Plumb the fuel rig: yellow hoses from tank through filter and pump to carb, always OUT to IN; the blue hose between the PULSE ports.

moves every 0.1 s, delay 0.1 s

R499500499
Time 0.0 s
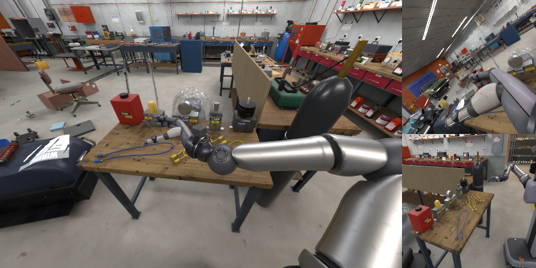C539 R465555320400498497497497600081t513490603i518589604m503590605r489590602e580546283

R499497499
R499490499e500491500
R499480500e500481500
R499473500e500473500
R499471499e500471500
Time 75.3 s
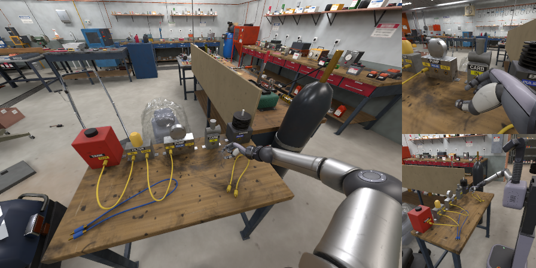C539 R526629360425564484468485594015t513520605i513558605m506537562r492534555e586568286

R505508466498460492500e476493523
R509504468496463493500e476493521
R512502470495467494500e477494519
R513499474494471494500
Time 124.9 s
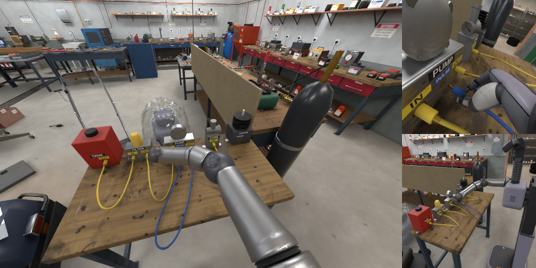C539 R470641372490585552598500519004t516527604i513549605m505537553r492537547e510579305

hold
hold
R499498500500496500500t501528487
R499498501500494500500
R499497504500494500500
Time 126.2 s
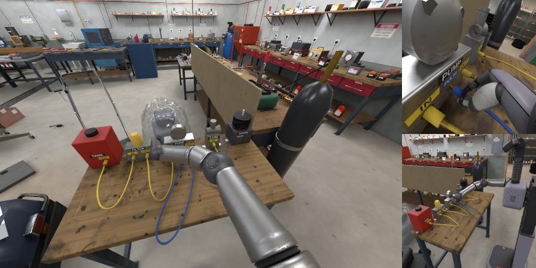C539 R469640375487585552597500525004t515527604i513550605m505537553r492537547e509579305

R500498502t500528487
R500497505
R498497508
R496497509
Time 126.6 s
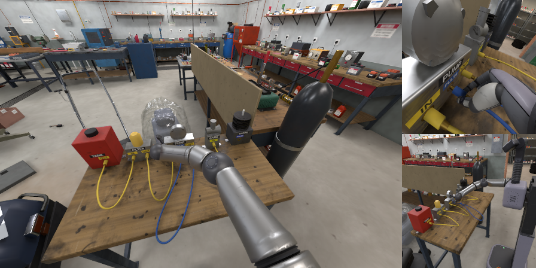C539 R469640377487585552597500525004t513527604i513550605m505537553r492537547e508579305

R494497510500500502500
R494497510499500504500
R495498511498500510500
R495499512497499516500
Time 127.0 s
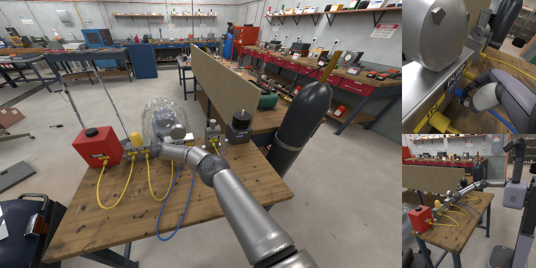C539 R468639379485585551597503524004t511528604i513551606m505537553r492537547e506581305

R496500511497499520500
R496500509496499523500t505525488i506469484
R497500507496499524500t506526488
R497500506496499523500
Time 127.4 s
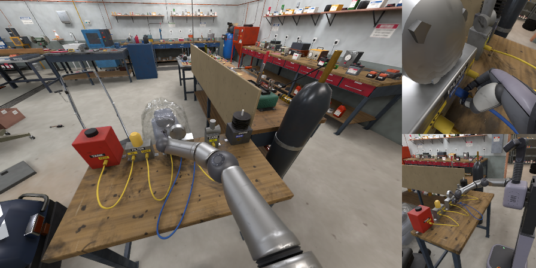C539 R468639381468582547595523523003t509529603i513552606m505537553r492537547e512579308

R499501502497499517500
R501502497
R501502496499499505500
hold
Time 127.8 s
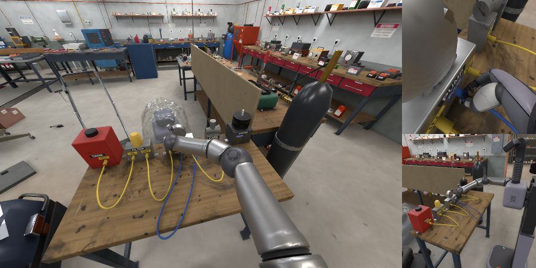C539 R469640379454577545589540522003t511528604i513551606m505537553r492537547e523577309

hold
hold
hold
Rt503521492i504477490
Rt501508498i501492498
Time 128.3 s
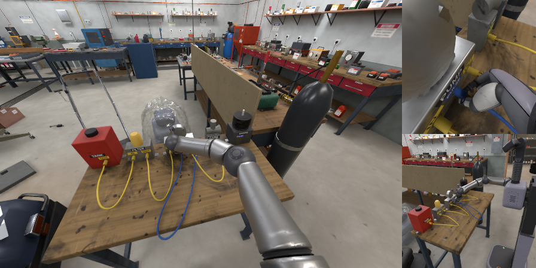C539 R469640379454577544589541522003t511528604i514551606m505537553r492537547e525577309

Rt500499500i500501500
Rt500498500i500502500
Rt500497500i500503500
Rt500496500i500503500
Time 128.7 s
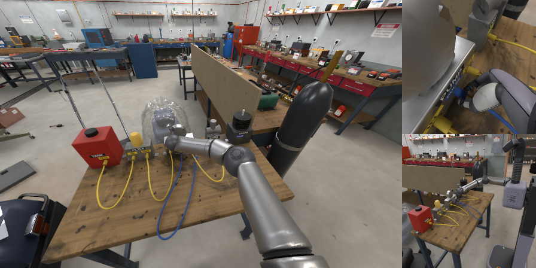C539 R469640379453577544588541523007t511526604i513553606m505537553r492537547e525577309

Rt501495500i500506499m500500502r500499504
Ri499504499m500499506r500497505
Rt501498500m500499506r500498505
Rm500500506r500499504
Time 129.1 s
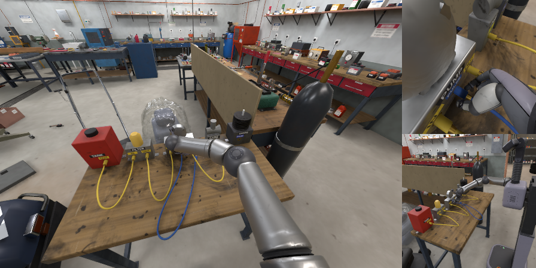C539 R469640379453577544588541523014t512521604i513558605m505537556r492535550e525577309

Ri500499500m500500502r500500504
R502496498m500500502
R504493496m500500502
R507486491501501499500
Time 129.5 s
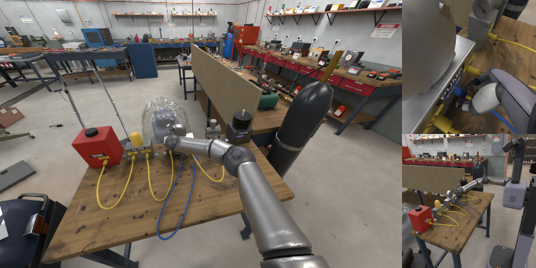C539 R469640379453577544588541523014t512520604i512558605m505536561r492534555e525577309

R511479485502503497500
R515476474504506493500
R519476462506509489500
R522482449507512486500
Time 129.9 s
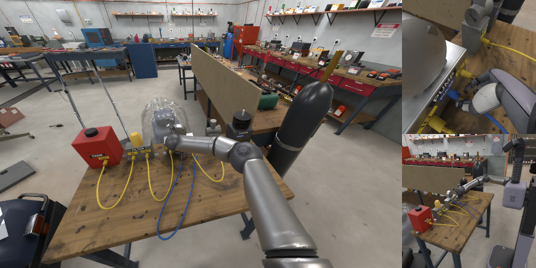C539 R473634374458577548591537520014t512520604i513558605m506536562r492534555e531570309

R524488440508514484500
R526494435508516482500
R525499434507516482500
R522507441506515482500e484495498
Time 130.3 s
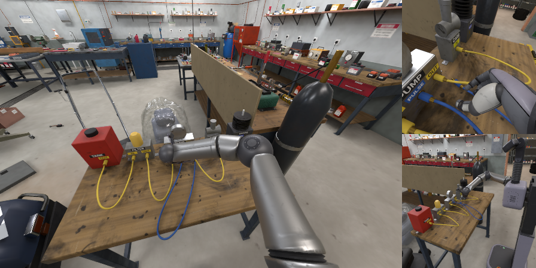C539 R481630356479578559598520509014t512520604i513558605m506536562r492534555e532564309

R518515453505513484500e475496497
R512523470503509488500e473499497
R507525484e477504498
R503519493e486505499
